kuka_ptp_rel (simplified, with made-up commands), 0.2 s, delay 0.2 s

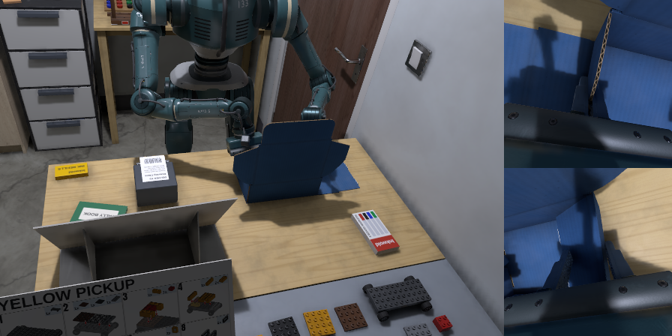R joints 43 7 -65 92 25 -87 63, 464 51 65, 38 14 -91, 9 -99 -12, 50. L joints 9 37 -24 108 24 -78 33, 459 272 18, 43 2 -90, 4 -100 0, 3. Torso joints 426. Base. Camera 1380 -254 926, -71 24 -66, 22 97 12

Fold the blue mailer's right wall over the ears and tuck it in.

R: PTP_REL {A1 -0.47, A2 -0.11, A3 -0.57, A4 -1.19, A5 -0.82, A6 -0.09, A7 0.28}
R: GRIP(49.9)
L: GRIP(0.3)
